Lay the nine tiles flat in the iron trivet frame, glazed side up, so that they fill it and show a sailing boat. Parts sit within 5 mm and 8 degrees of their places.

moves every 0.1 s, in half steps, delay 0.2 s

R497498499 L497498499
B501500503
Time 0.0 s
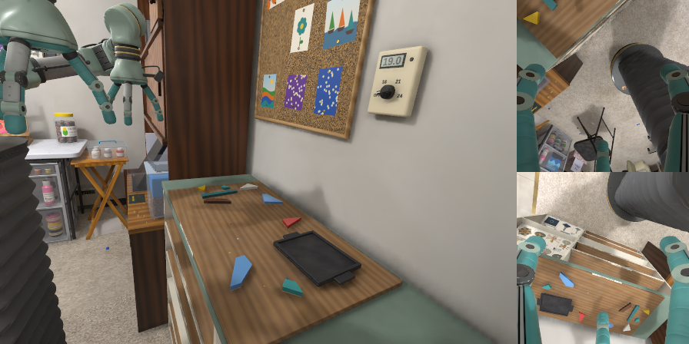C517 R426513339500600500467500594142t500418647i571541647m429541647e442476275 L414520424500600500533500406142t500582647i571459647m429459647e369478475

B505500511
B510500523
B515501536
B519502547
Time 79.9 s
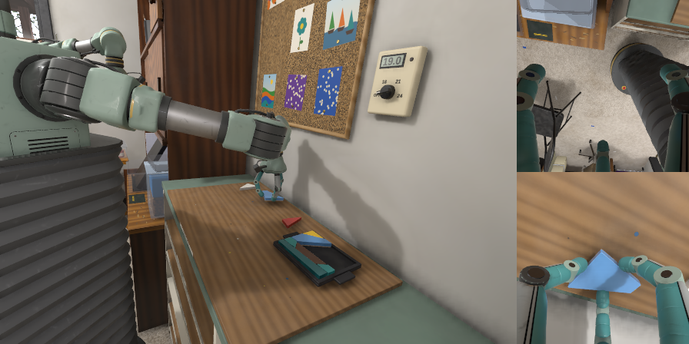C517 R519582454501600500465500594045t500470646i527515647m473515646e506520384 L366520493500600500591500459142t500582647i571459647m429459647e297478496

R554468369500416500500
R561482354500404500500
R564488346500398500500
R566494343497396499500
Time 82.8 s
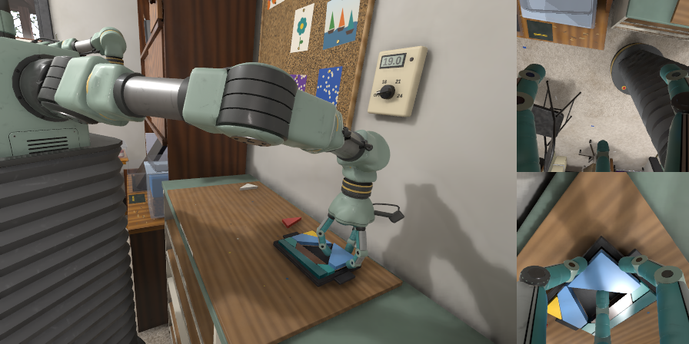C517 R557583369500600500428500431046t500469647i527515646m473515646e501503330 L366520493500600500591500459142t500582647i571459647m429459647e297478496

Ri497499499
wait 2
Rt500501500i499499500m501499500
Rt500499500i500499500m501500500
Rt500498500i501501500m499501500
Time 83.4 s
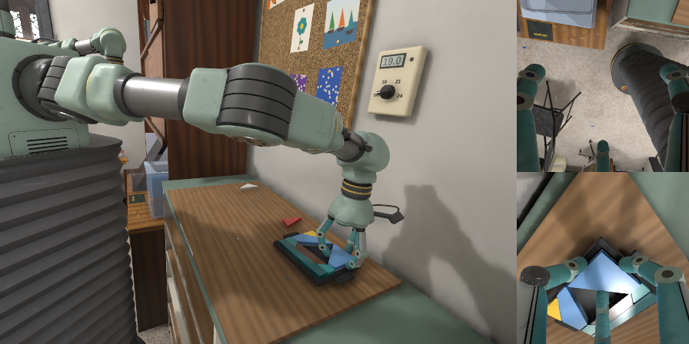C517 R557583369500600500428500431046t500470647i527516646m473515646e501503331 L366520493500600500591500459142t500582647i571459647m429459647e297478496

Rt500497500i503501500m498501500
Rt500497500i503502500m497501500
Rt500497500i502501500m498501500
hold
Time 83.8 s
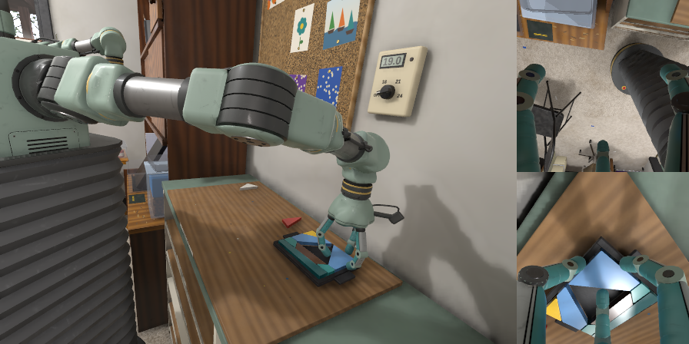C517 R557583369500600500428500431052t500466647i529517646m470516647e501503331 L366520493500600500591500459142t500582647i571459647m429459647e297478496

hold
R497492499
R497480499
R493468505499502498500
R488458518499510498500
R476456542500520500500
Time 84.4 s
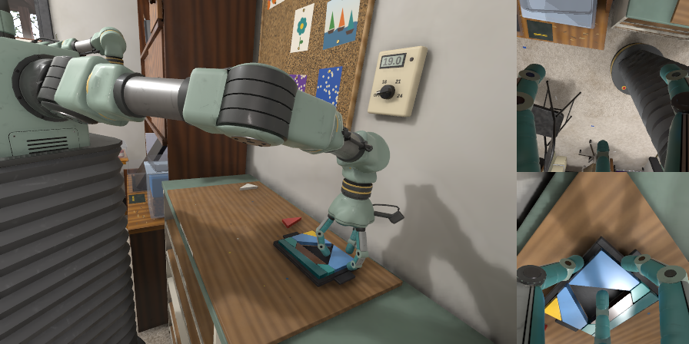C517 R557583369500600500428500431054t500465647i530517646m470517647e501503331 L366520493500600500591500459142t500582647i571459647m429459647e297478496

R461460571500534500500
R447468600500546500500
R435478624500558500500
R427486638500566500500
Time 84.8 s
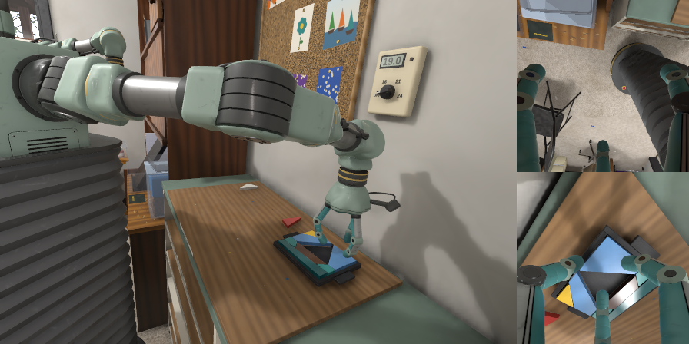C517 R555577374500600500422500437054t500465647i530517646m470517647e501502330 L366520492500600500591500459142t500582647i571459647m429459647e297478496

R421492645502570499500
R420494647502572499500
R420494647502574499500
R421494649501574502500e524528605
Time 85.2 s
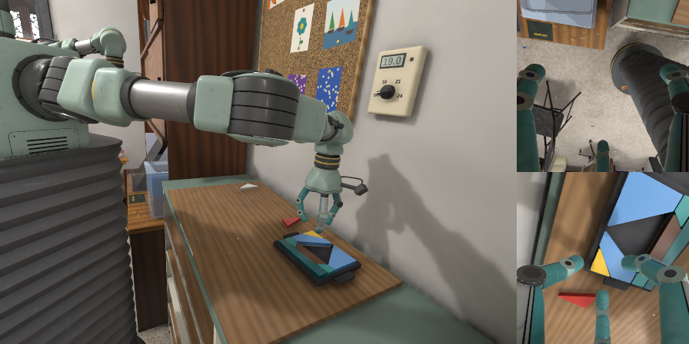C517 R545574394500600500406500465054t500465647i530517646m470517647e504505337 L366520493500600500591500459142t500582647i571459647m429459647e297478496

R421496649501574502500
R421496649501572502500
R421496649500572500500
R420496647500572500500
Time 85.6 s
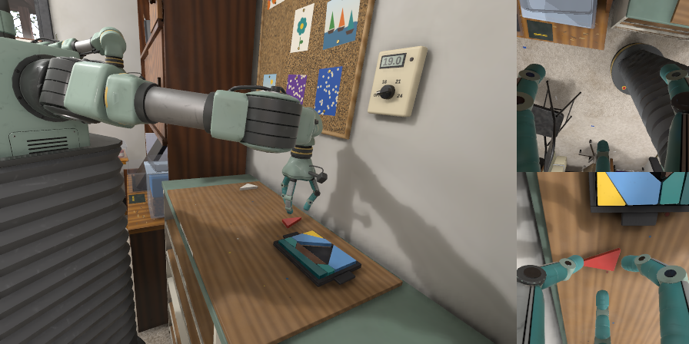C517 R533574417500600500400500503054t500465647i530517646m470517647e507509351 L366520493500600500591500459142t500582647i571459647m429459647e297478496

R420496647500572500500
R420494647500572500500
R420496647502572499500
R420496647502572499500
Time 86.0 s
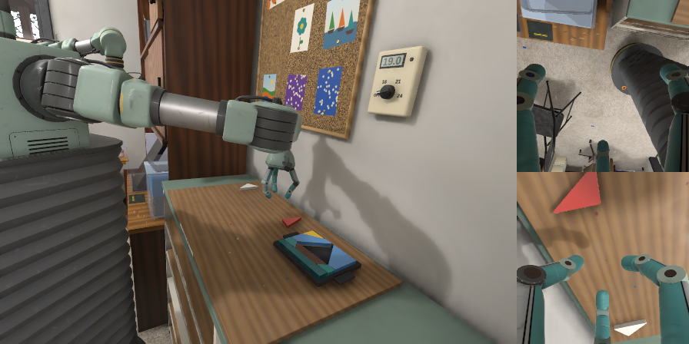C517 R520574443500600500410500544054t500465647i530517646m470517647e508515376 L366520493500600500591500459142t500582647i571459647m429459647e297478496

R420496647502572499500
R422496642500570500500
R429496631500564500500
R438498610500556500500
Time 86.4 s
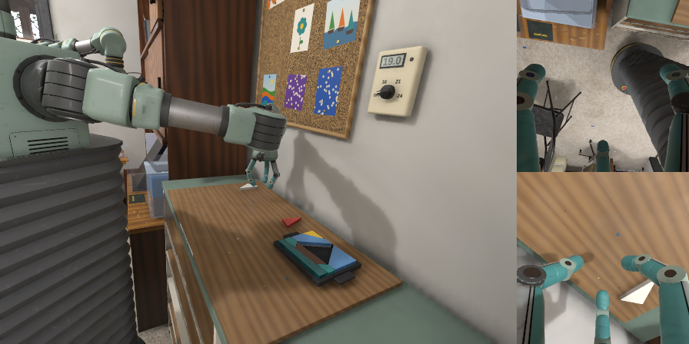C517 R510574463500600500430500571054t500465647i530517646m470517647e504517392 L366520493500600500591500459142t500582647i571459647m429459647e297478496

R452500587502544499500
R467500558502530499500
R480498531
hold
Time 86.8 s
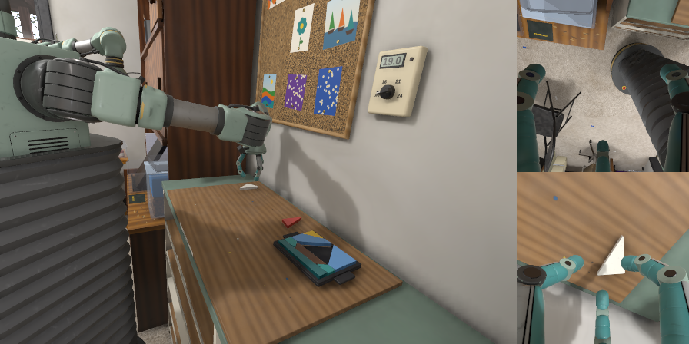C517 R500574483500600500458500591054t500465647i530517646m470517647e495519414 L366520493500600500591500459142t500582647i571459647m429459647e297478496

hold
hold
hold
hold
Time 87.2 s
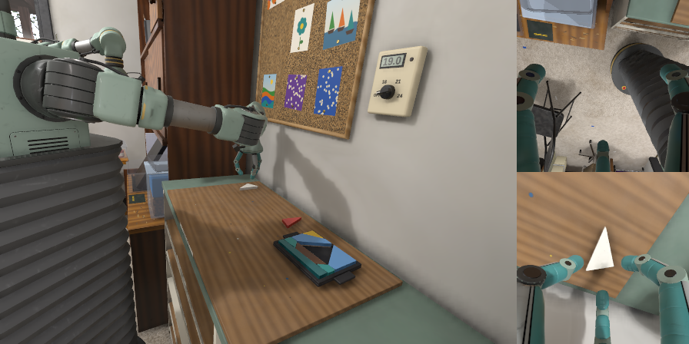C517 R498574486500600500463500593054t500465647i530517646m470517647e494519415 L366520493500600500591500459142t500582647i571459647m429459647e297478496

hold
hold
R499498496
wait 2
R501518497t500502500i499500500m502500500
R502538499500502500500t500506498i494497498m506497498
R502554499t500504500i497499500m503499500
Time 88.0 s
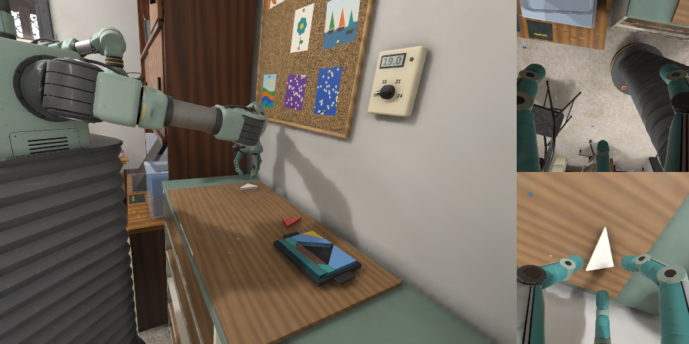C517 R498574486500600500462500593054t500465647i530517646m470517647e494519415 L366520493500600500591500459142t500582647i571459647m429459647e297478496

R502558499t500504499i496498499m504498499
R501548497t500507498i492495497m509495497
R499540498t500501500i499499500m501499500
R499522498t500505499i494497499m506497499
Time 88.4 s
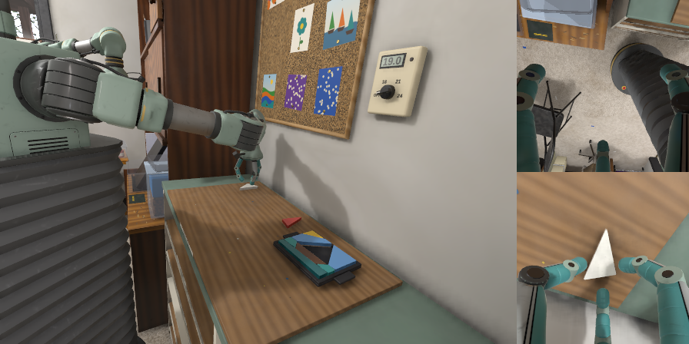C517 R499582486500600500463500593044t500470646i526515646m474515646e493523415 L366520493500600500591500459142t500582647i571459647m429459647e297478496

Rt500497501i504502502m496502502
Rt500498501i503502502
Ri505502502m496503502
Ri502501501m498501501
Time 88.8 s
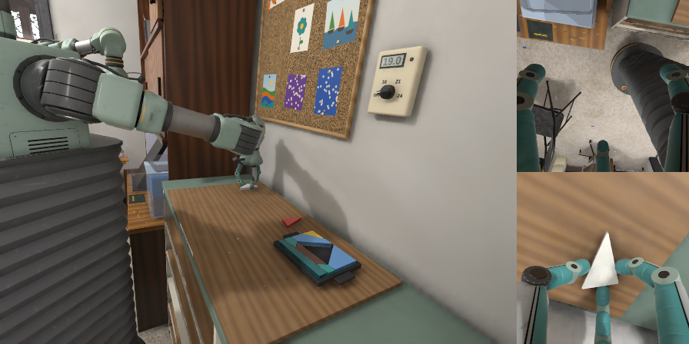C517 R499587486500600500463500593037t500473646i523513645m477513645e492526415 L366520493500600500591500459142t500582647i571459647m429459647e297478496

hold
Rt500504500i496498500m504498500
Rt500505500m505497500
R495496498i495497500
Rt500505500i495497500m505497500
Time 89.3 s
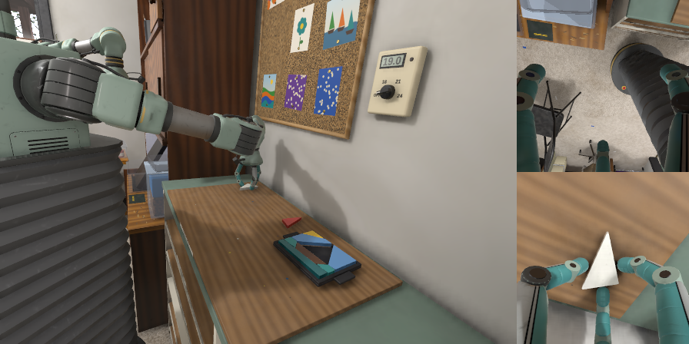C517 R499587486500600500463500593040t500472646i524514647m476514647e492526415 L366520493500600500591500459142t500582647i571459647m429459647e297478496

Rt500500501i495497500m501500500
Rt500503499i496498498m504497498
R499498498t500504498i495497497m507496497
R499498498
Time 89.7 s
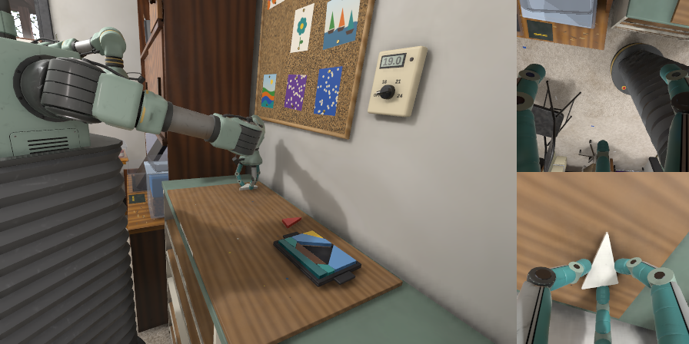C517 R498587486500600500463500593034t500475647i521512647m478512647e492526415 L366520493500600500591500459142t500582647i571459647m429459647e297478496

R499494498m506497498
R499482498
R500466496499498498500
R504450483499490498500
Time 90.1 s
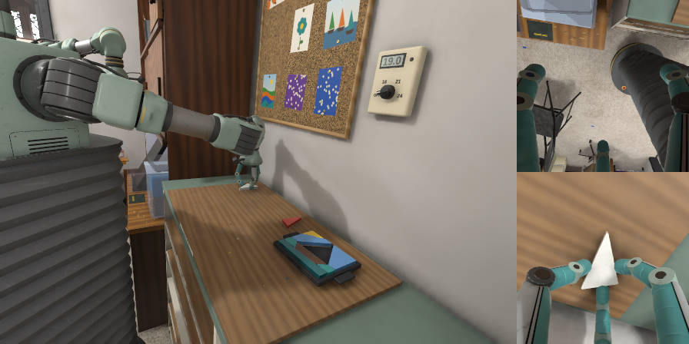C517 R498587486500600500463500593033t500475647i521512646m479512647e492526416 L366520493500600500591500459142t500582647i571459647m429459647e297478496

R512440465500478500500
R523442437498460501500
R533448410498440501500
R544464382498420501500
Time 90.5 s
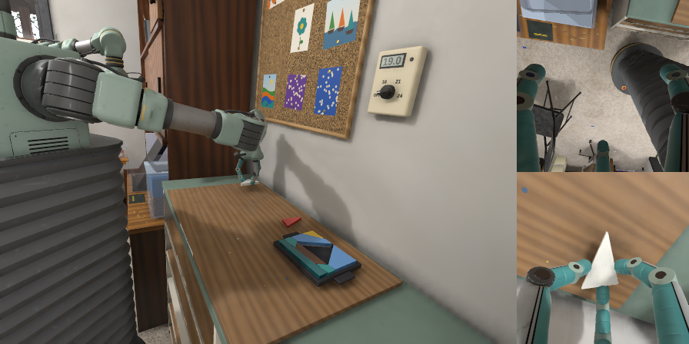C517 R500580484501600500458500591033t500475647i521512646m479512647e494523414 L366520493500600500591500459142t500582647i571459647m429459647e297478496

R554474363500406500500
R558486351498398501500
R560492346498394501500
R557496345498392501500
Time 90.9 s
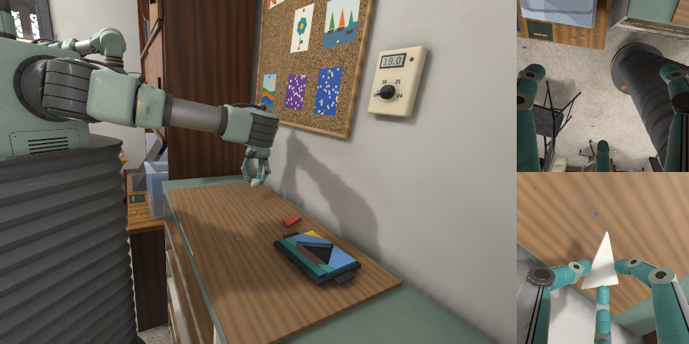C517 R508574464501600500420501561033t500475647i521512646m479512647e504517393 L366520493500600500591500459142t500582647i571459647m429459647e297478496

R557496345499392503500
R557496345499392503500
R559496344498392501500
R560496346500392500500
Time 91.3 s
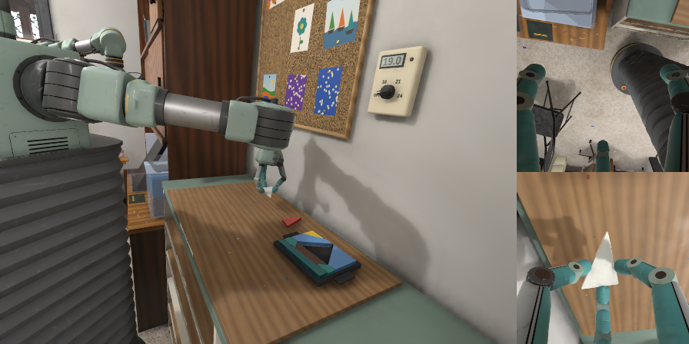C517 R516574443500600500401500515033t500475647i521512646m479512647e508513376 L366520493500600500591500459142t500582647i571459647m429459647e297478496

R560496346500392500500
R558496346500392500500
R557496345498392501500
R557498345498392501500
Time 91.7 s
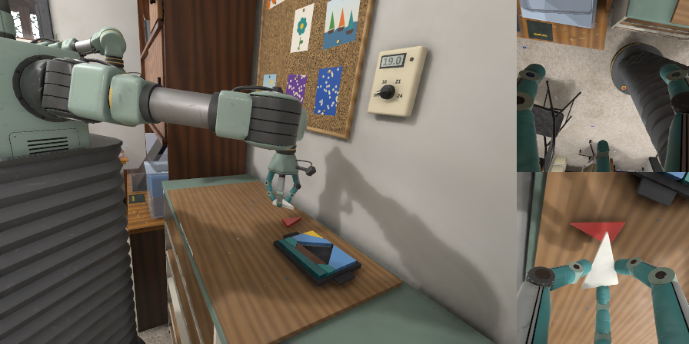C517 R526574420500600500409500459033t500475647i521512646m479512647e508509354 L366520492500600500591500459142t500582647i571459647m429459647e297478496

R558498346500394500500
R554502357500400500500
R549508372500410500500
R538514395499426498500
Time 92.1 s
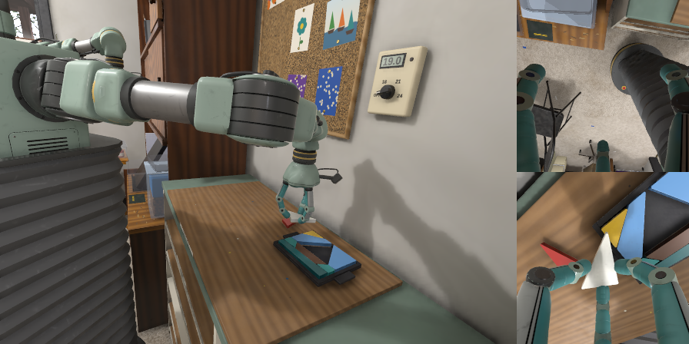C517 R535574396500600500445500416033t500475647i521512646m479512647e504505336 L366520492500600500591500459142t500582647i571459647m429459647e297478496

R529516420499444498500
R517510450499464498500
hold
hold
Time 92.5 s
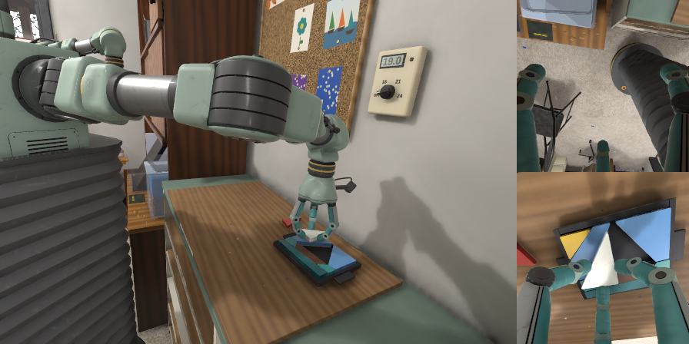C517 R541577380500600500481500402033t500475647i521512646m479512647e499502326 L366520492500600500591500459142t500582647i571459647m429459647e297478496

hold
Rt500505498i496497498m505496498
hold
hold
hold
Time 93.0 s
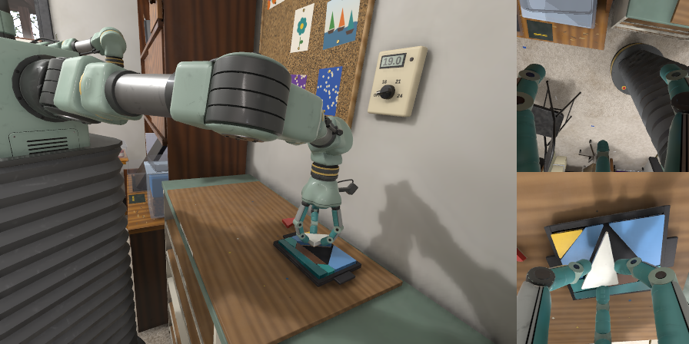C517 R542577378500600499486499401033t500475646i521512646m479512647e499501325 L366520493500600500591500459142t500582647i571459647m429459647e297478496

hold
Rt500503499i497498499m503497498
R496496501
hold
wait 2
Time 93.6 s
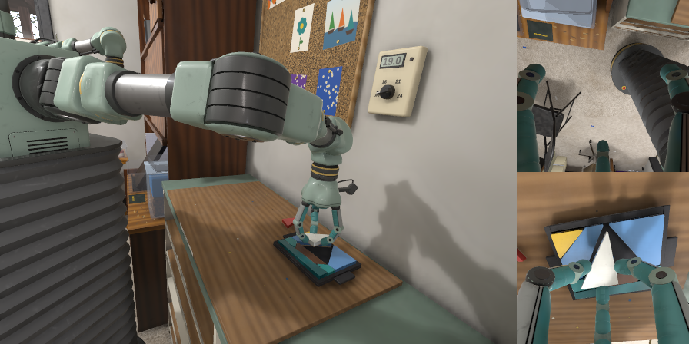C517 R542577378500600499486499401033t500475646i522512646m479512646e499501325 L366520493500600500591500459142t500582647i571459647m429459647e297478496

hold
R497502499503498501500
R497508497503496501500
R497514497
R495516498t500503499i498498499m503498499
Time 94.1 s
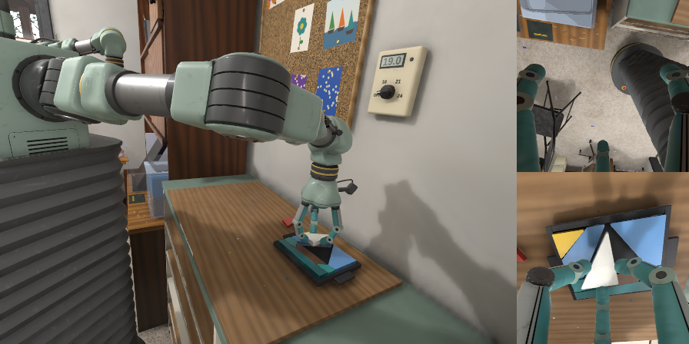C517 R542578378500600500487500401033t500475646i522512646m479512646e499501325 L366520493500600500591500459142t500582647i571459647m429459647e297478496

R497514499
R497512499
R497508499m502498499
Rt500502499
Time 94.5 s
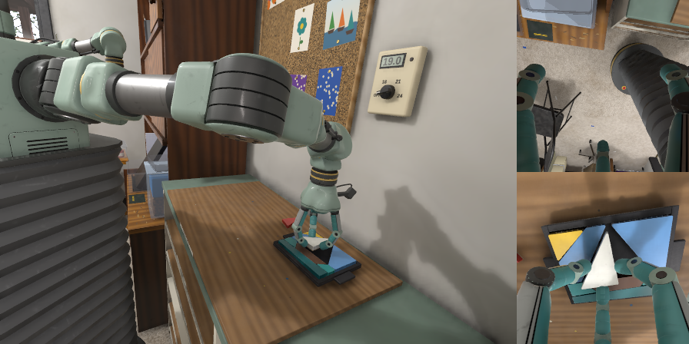C517 R542580378500600500488500401033t500475646i522512646m479512646e499501325 L366520492500600500591500459142t500582647i571459647m429459647e297478496

hold
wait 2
Rt500501500i499499500m501499500
Rt500501500i500501500m500500501
Rt500498500i501501500m499501500
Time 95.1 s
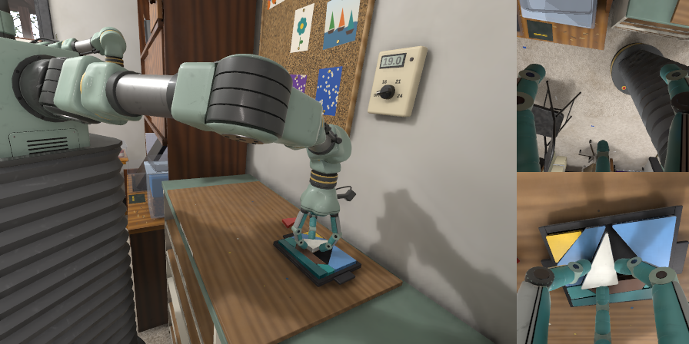C517 R542582378500600500488500401034t500475646i522512646m479512646e499502325 L366520493500600500591500459142t500582647i571459647m429459647e297478496

Rt500497500i502501500m497502500
Ri502501500
hold
hold
hold
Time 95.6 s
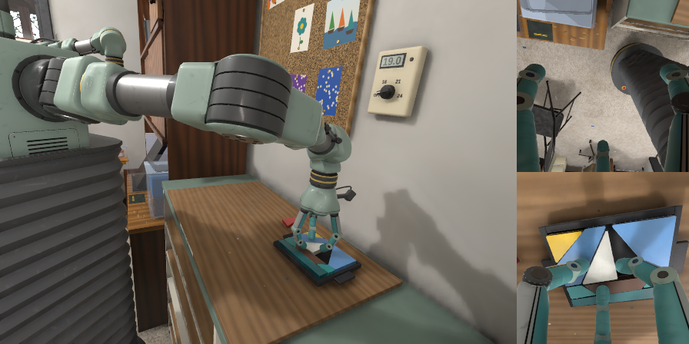C517 R542582378500600500488500401040t500471647i524514647m476513646e499502325 L366520493500600500591500459142t500582647i571459647m429459647e297478496

R497492499
R497482499e502506499
R494472507e503508501
R491464521500498500500
R485464544500494500500
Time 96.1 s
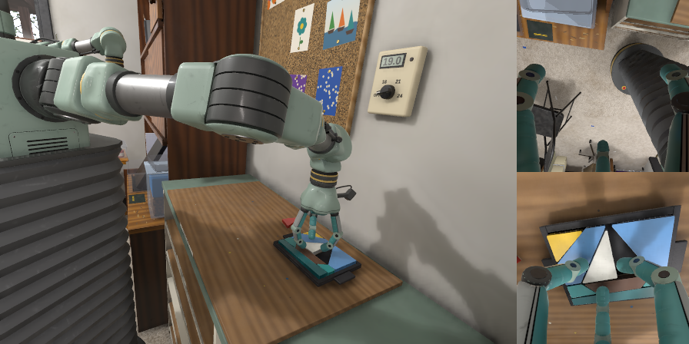C517 R542581378500600500488500401040t500471647i524514647m476514646e499502325 L366520493500600500591500459142t500582647i571459647m429459647e297478496

R477466573500492500500
R470474600500490500500
R463480624500488500500
R460488634500486500500m499501500
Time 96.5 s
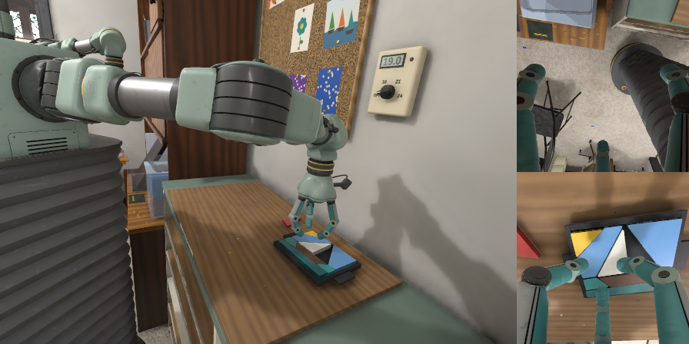C517 R539575387500600500491500400040t500471647i525514647m476514646e501503329 L366520492500600500591500459142t500582647i571459647m429459647e297478496

R461492631500486500500
R466496612499488498500
R472498588500490500500
R480498559
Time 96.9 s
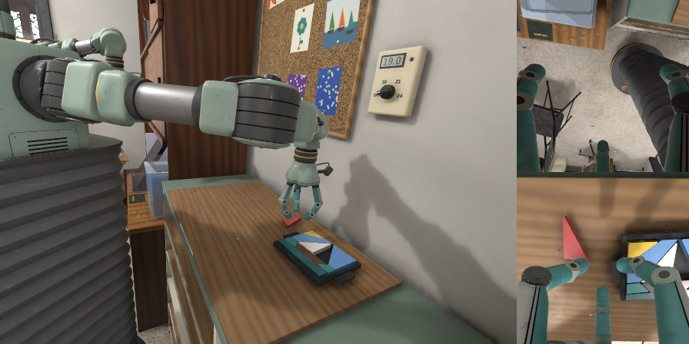C517 R534574405499600500498500400041t500471647i525514647m475514646e505506339 L366520493500600500591500459142t500582647i571459647m429459647e297478496

R487498533
hold
hold
hold
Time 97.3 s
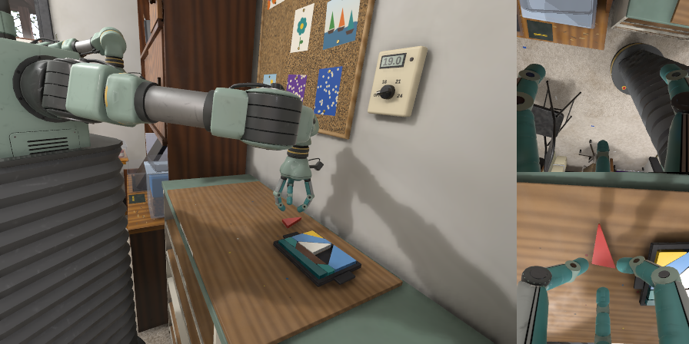C517 R532574415499600500501500400041t500471647i525514647m475515647e507508348 L366520493500600500591500459142t500582647i571459647m429459647e297478496

hold
R497518499499500498500t500501500m501499500
R497536499
R499554496
R499556496
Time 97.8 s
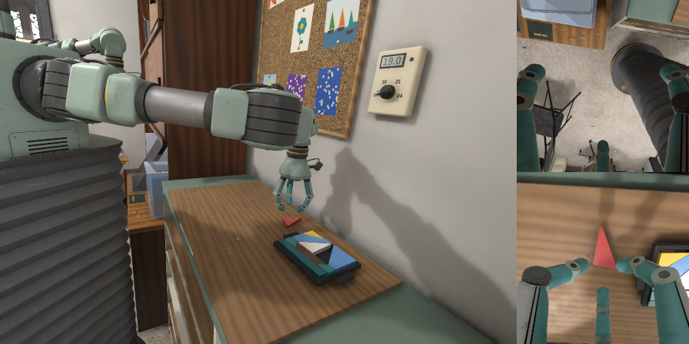C517 R532576415500600500501500400041t500472647i525514647m475514646e507508349 L366520493500600500591500459142t500582647i571459647m429459647e297478496

R499550496
R497538499502500499500
R496522500
hold
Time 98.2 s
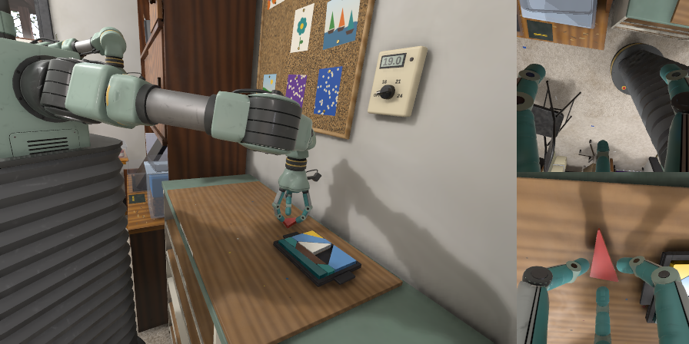C517 R532584415500600500501500400040t500472647i525514647m476514646e507510350 L366520493500600500591500459142t500582647i571459647m429459647e297478496

hold
R497498499
hold
hold
Rt500504500i496498500m503498500
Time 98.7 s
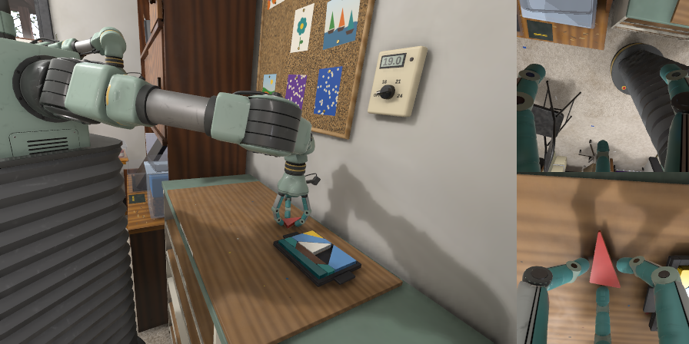C517 R532587415500600500501500400040t500472647i525514647m476514646e507511350 L366520493500600500591500459142t500582647i571459647m429459647e297478496

Rt500505500m504498500
Rt500505500i496498500m504498500
Rt500505500i495498500m504498500
Rt500505500i496498500m504498500
Rt500501499i498499499m501499499
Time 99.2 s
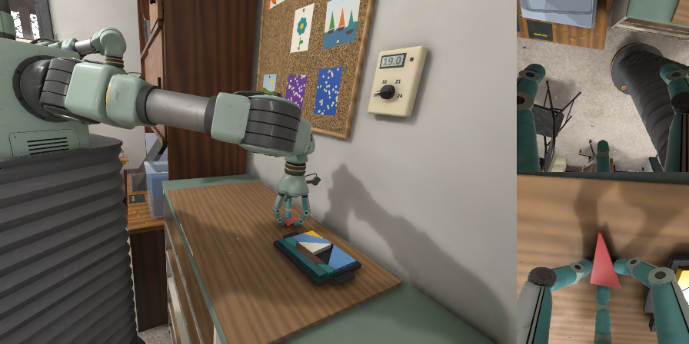C517 R532587415500600500501500400030t500478647i520512647m479512647e507511350 L366520493500600500591500459142t500582647i571459647m429459647e297478496

Rt500504498i495496497m505497497
Ri494496497m506497497
R497494499
R497480499i495497498
R499464496m505498498
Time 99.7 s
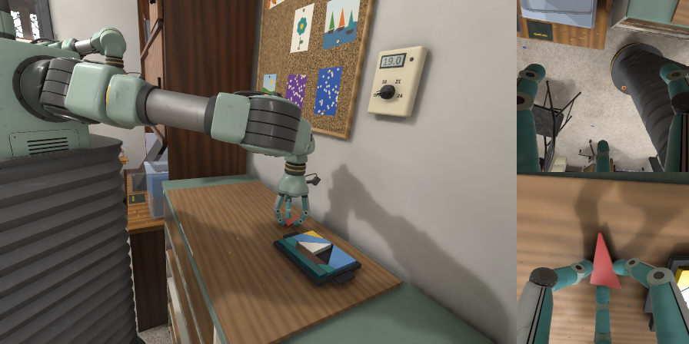C517 R532587415500600500501500400029t500478647i520511646m480511646e507511350 L366520493500600500591500459142t500582647i571459647m429459647e297478496

R501448487500498500500
R506440472500494500500
R516442447500490500500
R524450420500486500500
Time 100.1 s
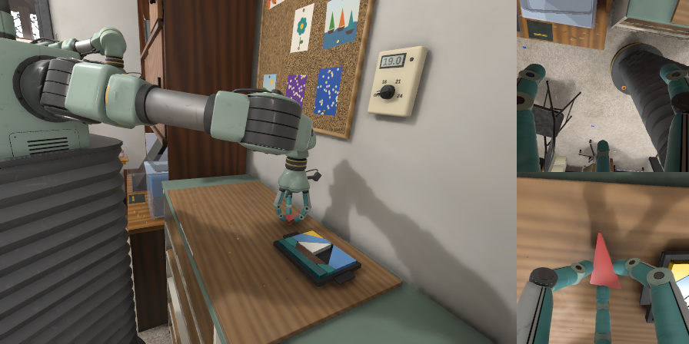C517 R532582414500600500502500400029t500478647i520511646m480511646e507510349 L366520493500600500591500459142t500582647i571459647m429459647e297478496

R532464395500482500500
R538476378498478501500
R541486368498476501500
R541494364498476501500
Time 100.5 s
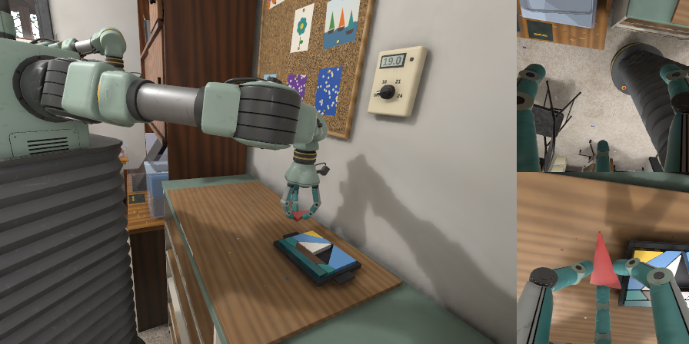C517 R536575402500600500509500400029t500478647i520511646m481511646e505506341 L366520493500600500591500459142t500582647i571459647m429459647e297478496

R540502371500478500500
R536508383500480500500e476488445
R528514406500484500500t500505498m504497499
R520516430499488498500
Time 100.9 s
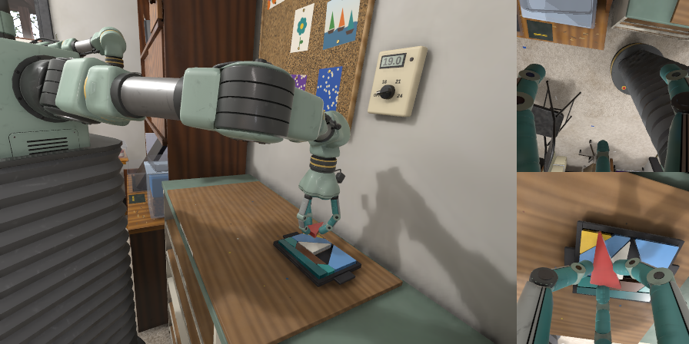C517 R543575382500600500522500402029t500478647i520511646m481511646e501502329 L366520492500600500591500459142t500582647i571459647m429459647e297478496

R513512456499492498500
hold
hold
hold
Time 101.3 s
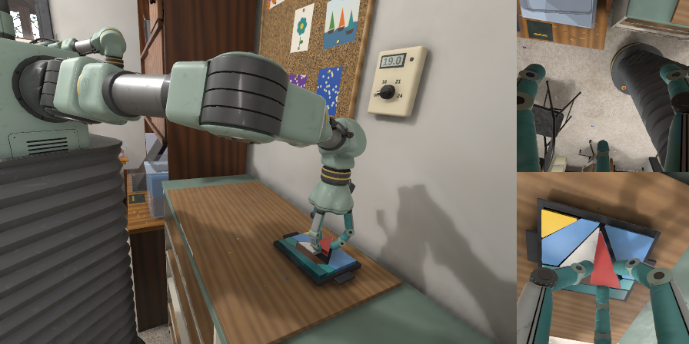C517 R546577371500600500528500404029t500478646i520512646m480511647e498501323 L366520492500600500591500459142t500582647i571459647m429459647e297478496

hold
R497502497
R495506498502500499500t500503499i496497498m504498498
R495512498m503498499
R496512500i497498499
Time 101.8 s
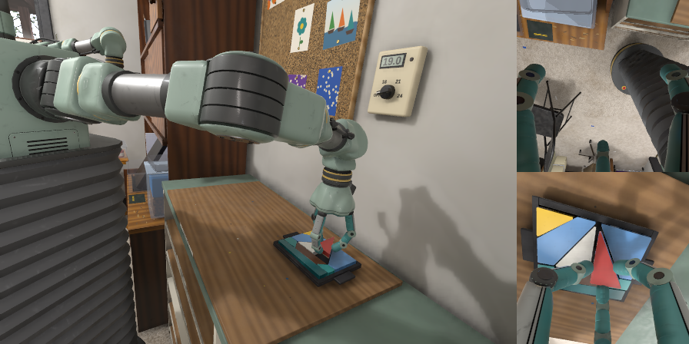C517 R547578371500600500528500404029t500478646i520512646m480511647e498501323 L366520493500600500591500459142t500582647i571459647m429459647e297478496

R497512499m503499499
R498510501t500502499
R497508499
Ri497498499m502498499
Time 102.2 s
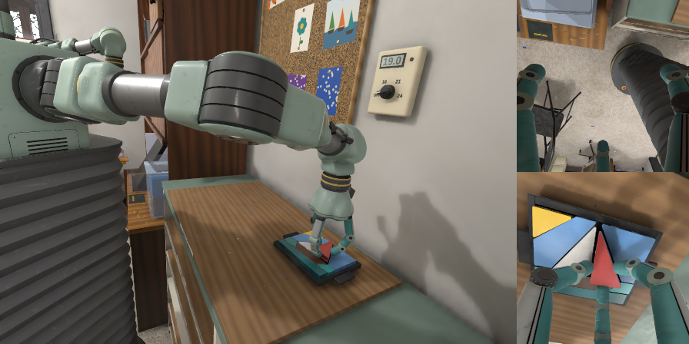C517 R546581371500600500528500404030t500478647i520512647m480512647e498502323 L366520493500600500591500459142t500582647i571459647m429459647e297478496

hold
Rm502499499
hold
hold
Rt500501500i499499500m501499500
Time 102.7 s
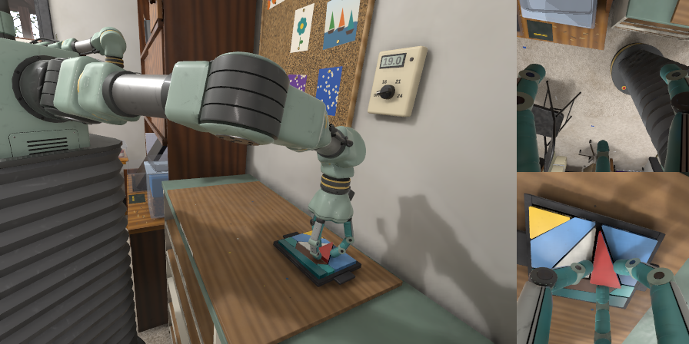C517 R546582371500600500528500404030t500478646i520512647m480511646e498502323 L366520493500600500591500459142t500582647i571459647m429459647e297478496

Rt500499500i499500500m500499500
Rt500498500i501501500m499501500
Rt500497500i503502500m497502500
hold
hold
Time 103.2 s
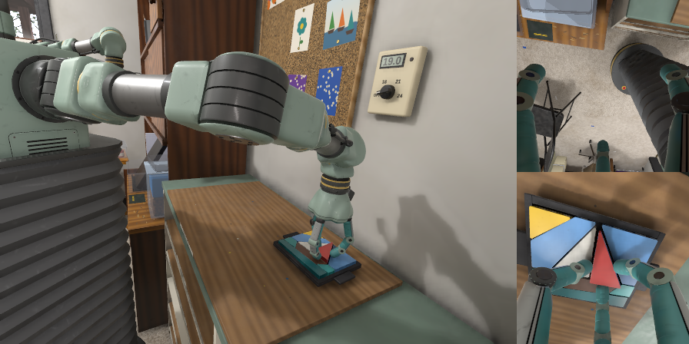C517 R546581371500600500528500404031t500476647i520512647m479511647e498502323 L366520493500600500591500459142t500582647i571459647m429459647e297478496

hold
Ri501501500
R498492501
R497482499i501500500
R492462497
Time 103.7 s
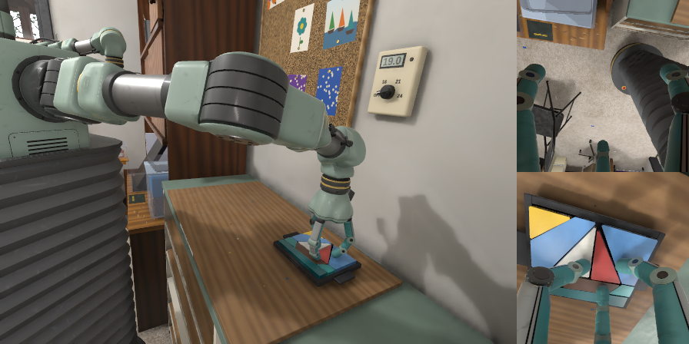C517 R546582371500600500528500404037t500474647i523514647m477513647e498502323 L366520493500600500591500459142t500582647i571459647m429459647e297478496

R485438489t500499500i500499500
R462416474
R432398452501500502500e453472430
R399390428e428462404
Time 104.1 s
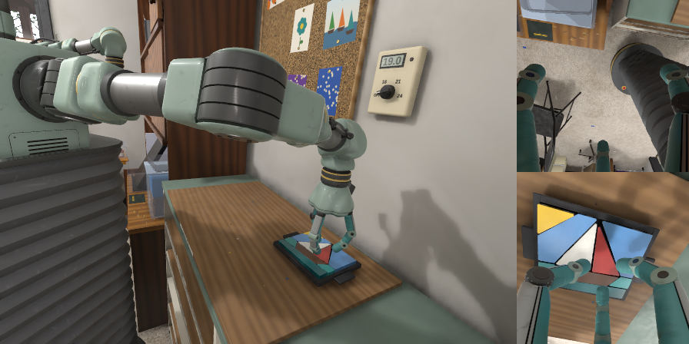C517 R545576370500600500529500404037t500474647i524513647m477513647e497501322 L366520493500600500591500459142t500582647i571459647m429459647e297478496

R373388410e404456387
R369400407e399454396
R383418419e406458414
R415442441e430472441
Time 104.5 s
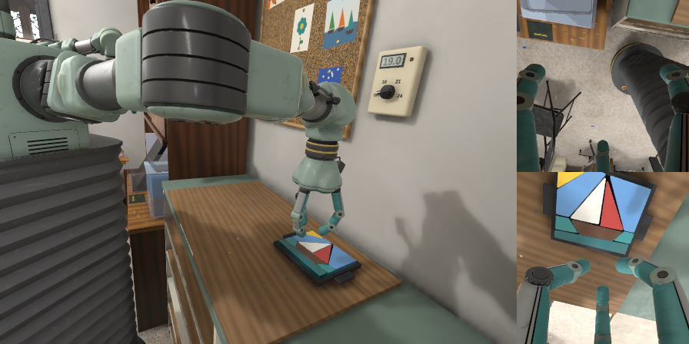C517 R531560360500600501529501404038t500473647i524513647m477513647e487495308 L366520492500600500591500459142t500582647i571459647m429459647e297478496

R448468467
hold
R492494495
hold
